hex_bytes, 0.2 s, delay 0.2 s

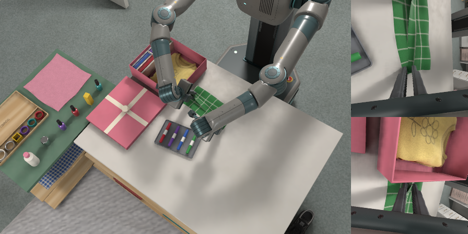R -44 1504 885, 34 83 44, 51 -56 65, 14. L 82 1505 725, 34 83 44, 51 -56 65, 14. Base. Camera 1527, -7 89 45, 100 8 0

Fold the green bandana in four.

8047C17E19877FC7F7E3B8007F08019887F7803E42800800800
